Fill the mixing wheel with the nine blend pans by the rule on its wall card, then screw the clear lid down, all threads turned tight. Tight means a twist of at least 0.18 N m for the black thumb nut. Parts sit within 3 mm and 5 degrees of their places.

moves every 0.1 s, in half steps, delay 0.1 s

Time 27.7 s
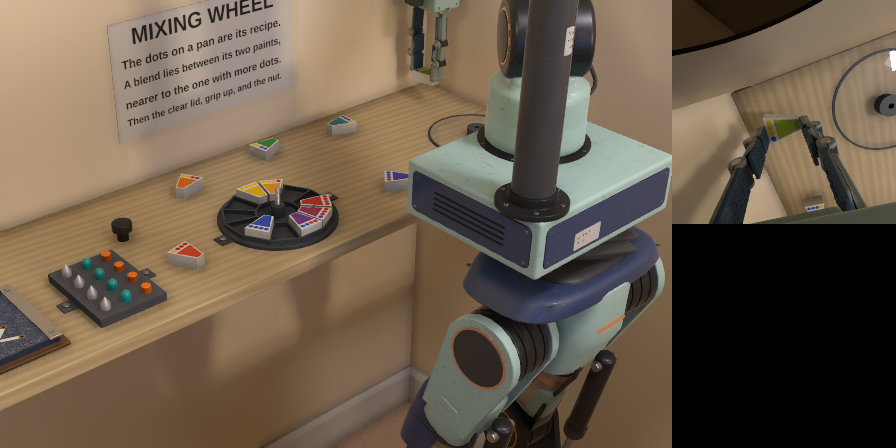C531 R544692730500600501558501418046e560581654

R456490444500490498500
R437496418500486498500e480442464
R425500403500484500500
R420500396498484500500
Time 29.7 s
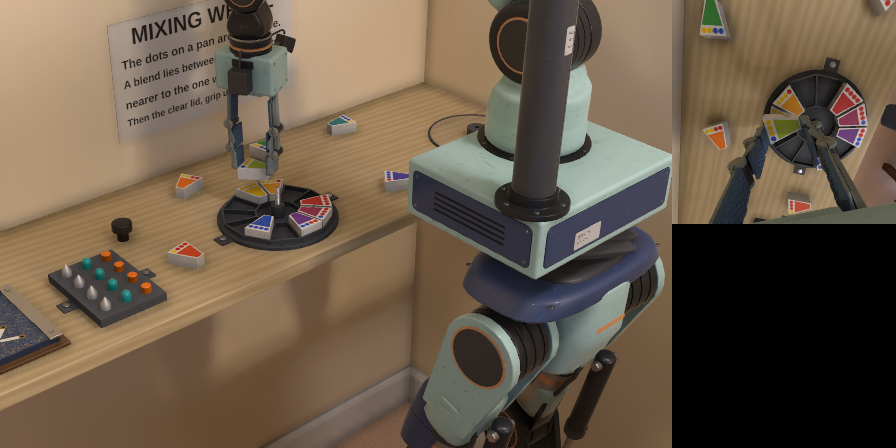C531 R467693627501600501593500464046e518553612

R491516487500498502500
R498506496
hold
hold
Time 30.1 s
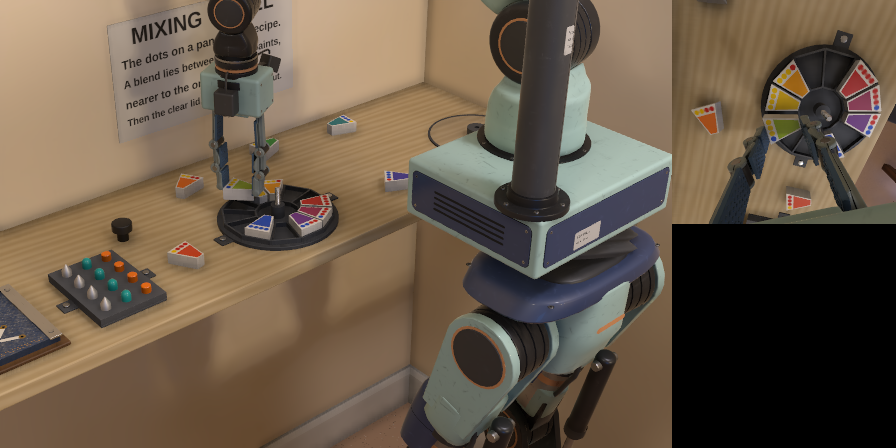C531 R464698623500600501594500467046e513556610

R500506500
R502514500
R500518500
R500518500
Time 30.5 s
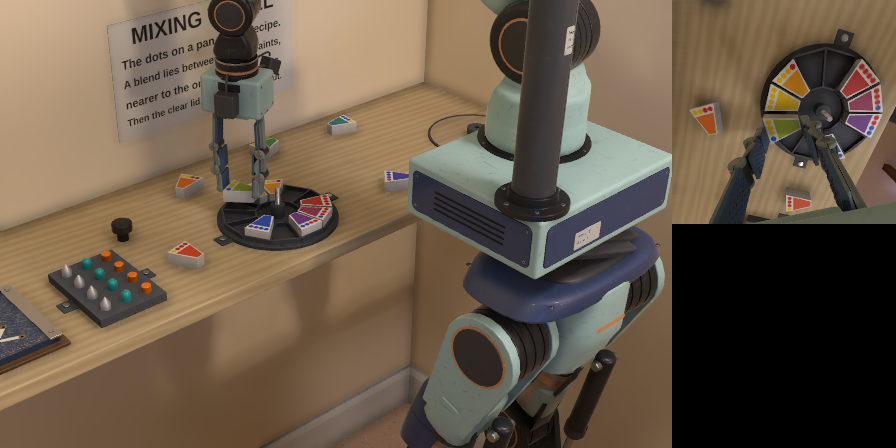C531 R464699622500600501594500467046e513556611

R500514500
R500512500
R500512500
R500510500
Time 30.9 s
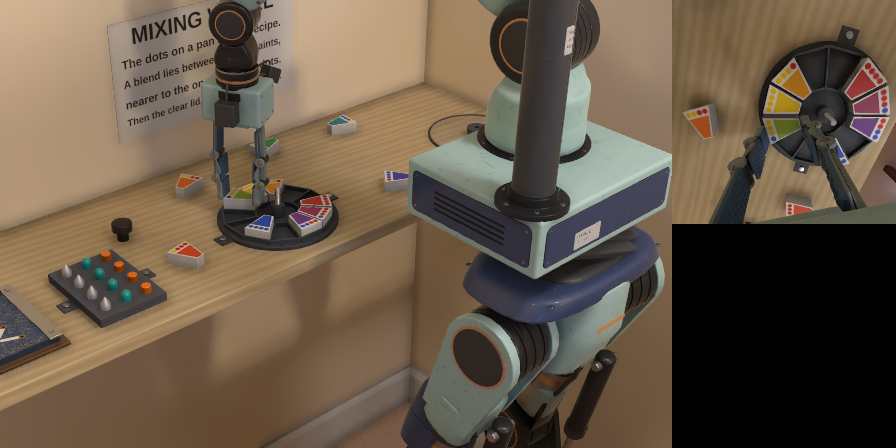C531 R464702622500600501594500467046e511558611

hold
hold
hold
R500502500498500498510
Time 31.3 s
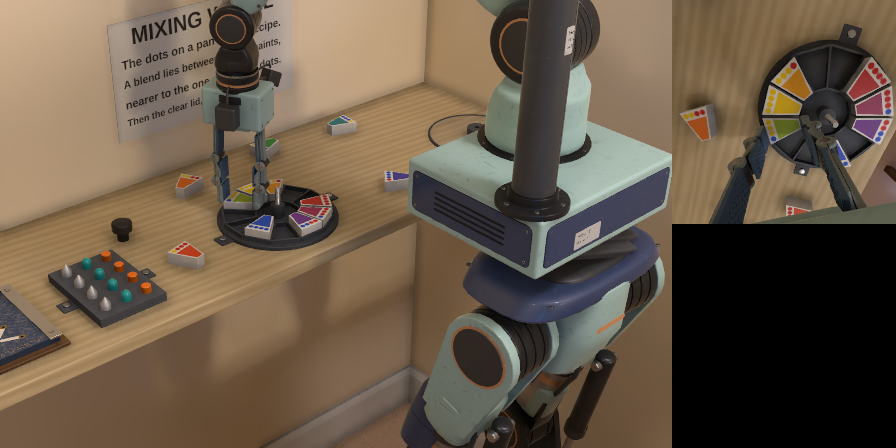C531 R464703622500600501594501467046e510559611

hold
R500500502500500500500
hold
R500496500
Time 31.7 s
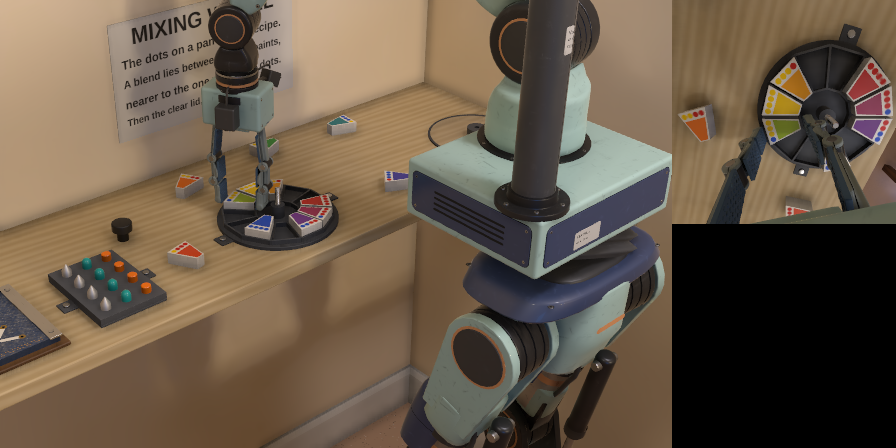C531 R464703623500600500594500467056e510559612

R500482500
R500462500
R500448500
R500446504500496500500
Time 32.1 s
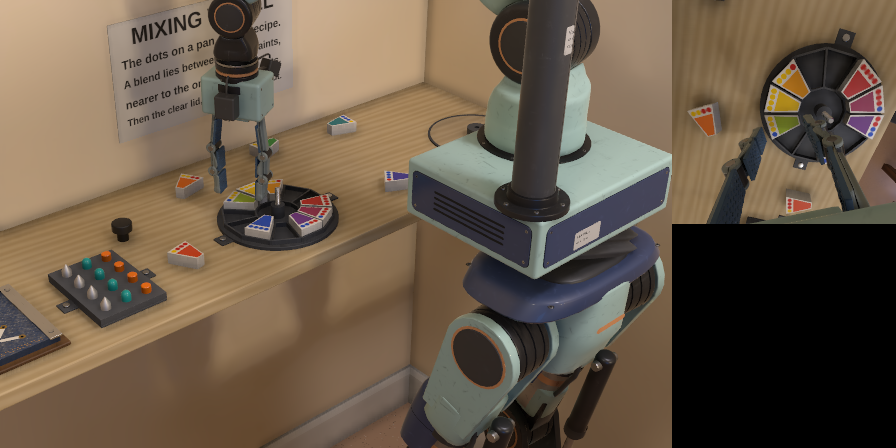C531 R464698623500600500594500467056e512557611

R505464524500484500500
R510486551500466498500
R515500585500442498500
R520502612500424500500e545530582
